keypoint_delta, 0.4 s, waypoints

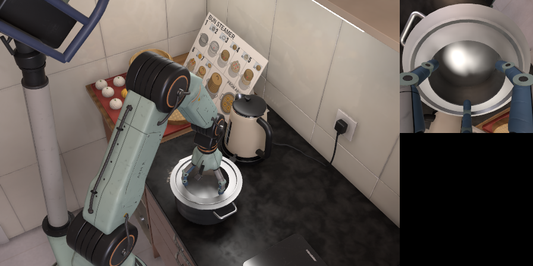R 20 1053 859, -1 100 1, -68 -1 73, 117, tips 0 -65 147, 56 36 147, -57 35 147. Base. Camera 1159, 0 70 71, 100 0 0

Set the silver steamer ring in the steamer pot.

R500502502485500514512499485t500511499i494491499m506494499 B500500500
